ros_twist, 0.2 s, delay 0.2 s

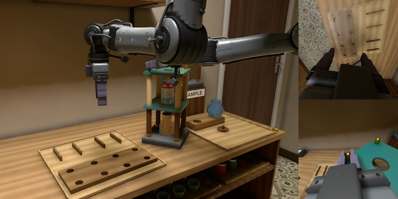R 486 71 1158, 95 19 -26, 20 -98 0, 16. L 387 333 1073, 0 0 -100, 96 -28 0, 85. Base. Camera -375 615 1292, 82 -51 -27, -53 -85 1

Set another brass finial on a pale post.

right_twist: {linear: {x: 0.000, y: 0.000, z: -0.021}, angular: {x: 0.00, y: 0.00, z: 0.00}}
right_gripper: {position: 0.000}
left_twist: {linear: {x: 0.000, y: 0.000, z: 0.000}, angular: {x: 0.00, y: 0.00, z: 0.00}}
left_gripper: {position: 0.085}
cmd_vel: {linear: {x: 0.000, y: 0.000}, angular: {z: 0.00}}
